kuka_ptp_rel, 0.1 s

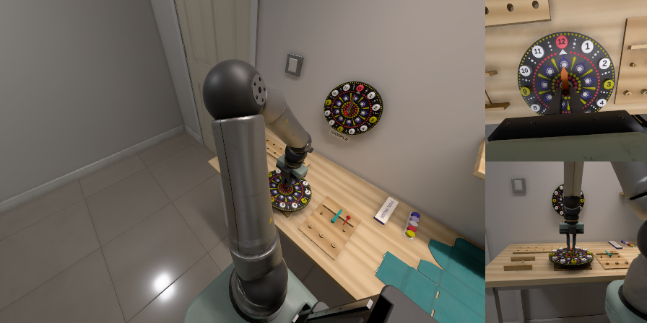R joints 13 26 -58 128 32 43 -5, 214 -341 77, 0 0 -100, -100 -2 0, 14. Torso joints 459. Base. Camera -7 97 672, 53 -46 -72, -66 -76 0

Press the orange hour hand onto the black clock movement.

GRIP(0.3)
